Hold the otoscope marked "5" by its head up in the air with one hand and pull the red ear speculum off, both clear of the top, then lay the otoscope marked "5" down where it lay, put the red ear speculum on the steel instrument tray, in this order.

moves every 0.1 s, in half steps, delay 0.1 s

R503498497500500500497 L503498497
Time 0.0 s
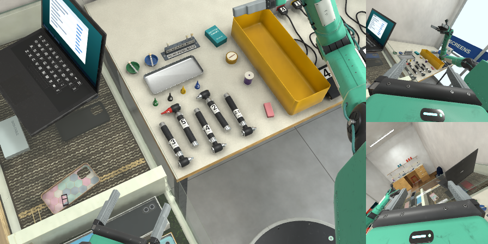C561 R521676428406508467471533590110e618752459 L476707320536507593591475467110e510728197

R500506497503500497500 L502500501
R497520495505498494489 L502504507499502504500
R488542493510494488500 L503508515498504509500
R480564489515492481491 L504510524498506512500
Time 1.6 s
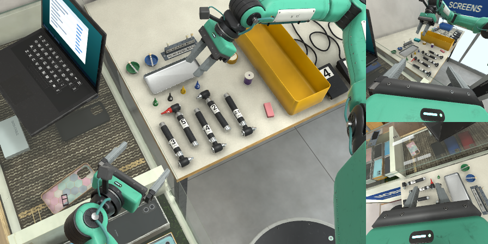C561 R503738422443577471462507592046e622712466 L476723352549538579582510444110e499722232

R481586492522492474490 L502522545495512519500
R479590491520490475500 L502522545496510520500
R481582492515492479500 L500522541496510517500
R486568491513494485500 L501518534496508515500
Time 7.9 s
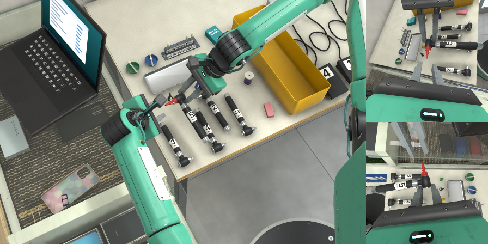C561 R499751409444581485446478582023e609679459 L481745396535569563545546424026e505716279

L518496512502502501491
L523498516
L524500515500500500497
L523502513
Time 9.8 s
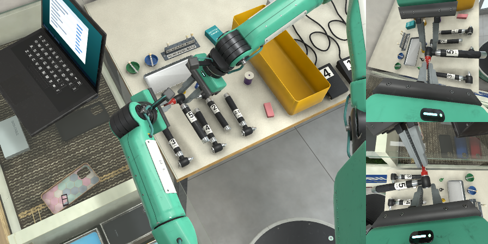C561 R499751409444581485446478582023e609679459 L484745399536569563545546423005e506716281

L467490471
L469492475
L480494481
L490494490
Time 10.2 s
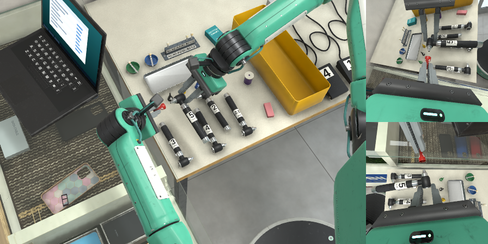C561 R499751409444581485446478582023e609679459 L478744395536569563545546423005e506715280

L499496494
hold
L503498497
R501498498
R501506506498502496500
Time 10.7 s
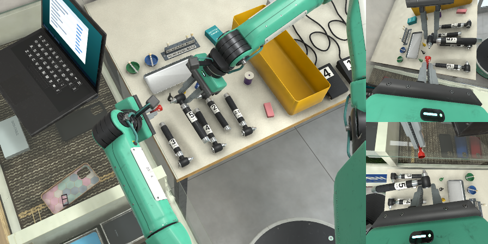C561 R499751409444581485446478582023e609679459 L477744394535569563545546423004e506715280

R500516513495504491500
R497532523492510481500
R493548533490514474500
R491564536489516473500
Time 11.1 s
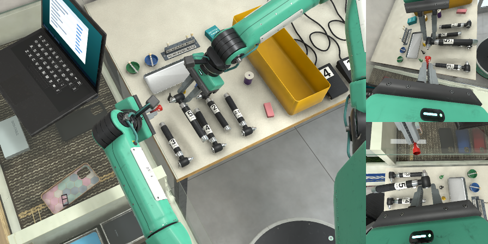C561 R498756413452586484449487585023e604678458 L477744394535569563545546423004e506715280

R493574533490514474500
R498580522494510482500
R500576510
R502558501
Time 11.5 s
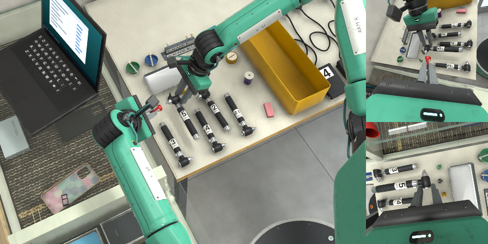C561 R496773419465592483455500589023e593680457 L477744394535569563545546423004e506715280

R504538498500500500500
R503522497
R503516497
R501508498
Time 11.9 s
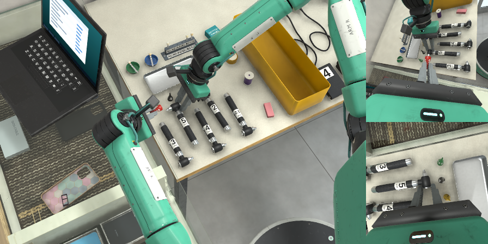C561 R496782419465592483455500589023e590681457 L477744394535569563545546423004e506715280

hold
hold
hold
R503496497500500500510
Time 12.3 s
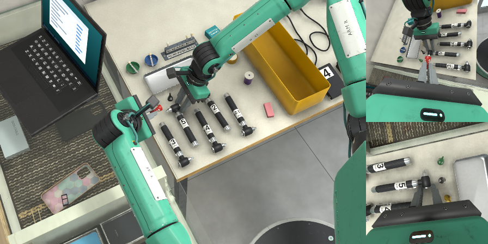C561 R496782420465592482455500590023e590682457 L477744394535569563545546423004e506715280

R503496497500500500506
hold
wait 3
R507490501
R515478504
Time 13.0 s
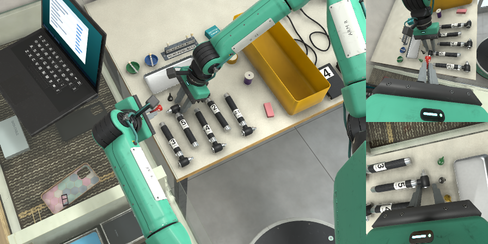C561 R497781420465592482455500590029e591682457 L477744394536569563545546423004e506715280

R519462505
R517448504502500501500
R514430496503498505500e542502509
R509418486504494511500e545502508
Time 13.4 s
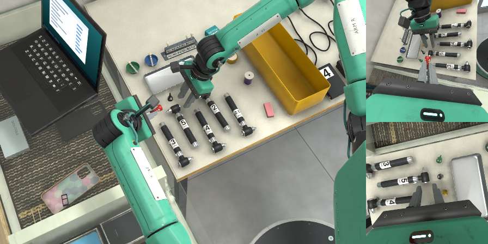C561 R499773421464592483455499590029e600682459 L477744394536569563545546423004e506715280

R500418469505490519500
R488422451507488526500
R477432440507486529500
R468440438507486529503
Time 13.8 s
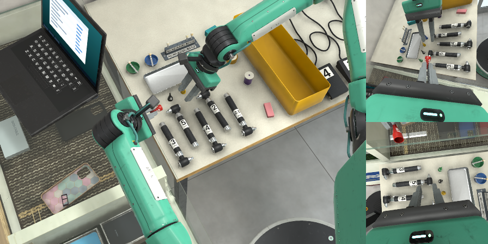C561 R497755412449585483449486585029e605679459 L477744394535569563545546423004e506715280

R465454445505490522500
R464466452504494514500
R468478463502496507500
R473486473
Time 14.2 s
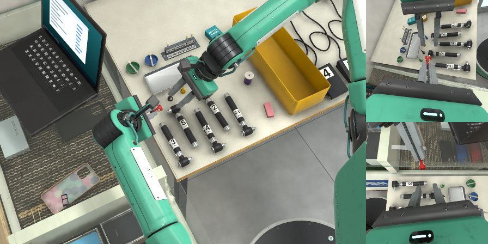C561 R490748403441579483447478582032e598671454 L477744394536569563545546423004e506715280

R486492486499500502500
hold
hold
hold
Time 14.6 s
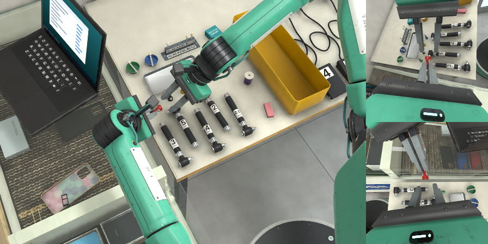C561 R488747401441579482447478582032e596670453 L477744394535569563545546423004e506715280

hold
hold
R495498493
R487496487500500500495
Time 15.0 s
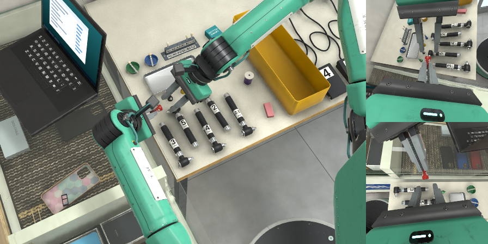C561 R487747401441578482447478582032e595669453 L477744394535569563545546423004e506715280

R481494485
R480492484
R483492483
R486496486
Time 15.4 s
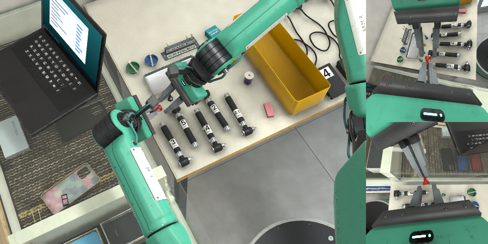C561 R483746398441579482447478582027e590666450 L477744394535569563545546423004e506715280

R492496491
hold
hold
R504498498500498500473
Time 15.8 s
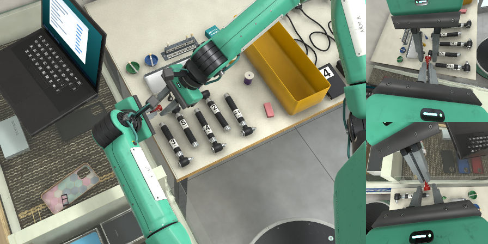C561 R482746397441579482447478582027e589666449 L477744394535569563545546423004e506715280

R503498497
hold
hold
hold
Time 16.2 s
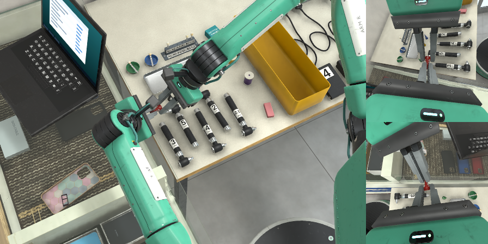C561 R482746397441579482446478581017e589666449 L477744394536569563545546423004e506715280

hold
L503498497502500501518
hold
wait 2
R507498504 L498496493
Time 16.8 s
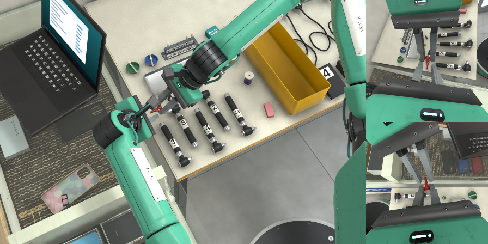C561 R482746397441579482446478581017e589666449 L477744394535569563544547424022e506715279

R520502511 L487494487
R531506525500504500500 L478490477
R533510542498510496500 L474488466
R528514557496518492500 L475486451
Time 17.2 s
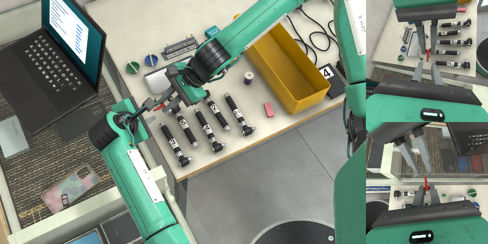C561 R486748401441579483447479582017e595670453 L474743391535569563544547424022e505714278

R518516566495526491500 L485484439
R513518570495532488500e509510505 L499484429e479494431
R510520573493534486500e505516507 L508484427
R509518574493534486500 L514484429
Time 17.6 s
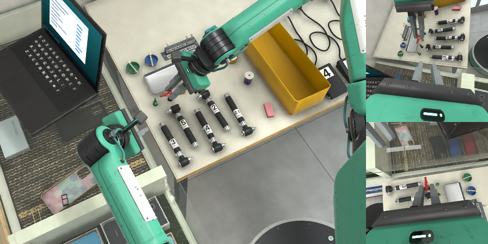C561 R489752415445583490463486592017e600673456 L471740379535569563544547424022e500713262

R510518573493532486500 L515484435
R512518574493532486500 L514486442
R512518574495532488500 L510490456
R512520574496532486500 L506494474
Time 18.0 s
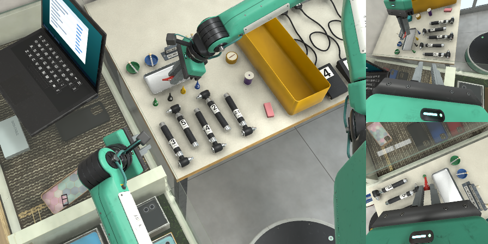C561 R491756431452587498485494599017e602676457 L474737366535569563544547424022e499713249

R510524573494532485500 L504496488
R510538567493530486500
R510554554495526491500
R509566536498518493500
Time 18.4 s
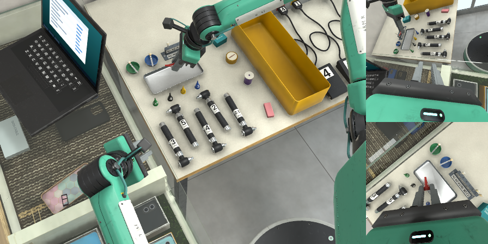C561 R493765448462592504509500600017e599677457 L474737364535569563544547424022e499713248

R503568515
R502560501
R503542497
R503524497
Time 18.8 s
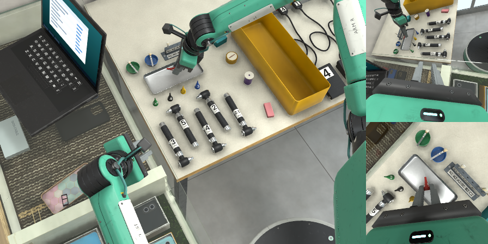C561 R493777450463593505513500599017e594680457 L474737364535569563544547424022e499713248

R503518497
R503512497
hold
hold
